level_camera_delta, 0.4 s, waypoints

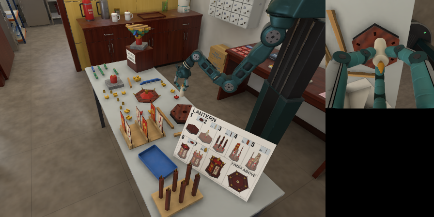R 148 714 1122, 1 100 0, 100 -1 -7, 21, tips 0 -16 152, 17 10 152, -18 10 152. Base. Camera 896, 1 62 78, 100 -2 0

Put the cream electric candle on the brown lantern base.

R500500501500500500485t500523487i469483479m529483480 B475499561
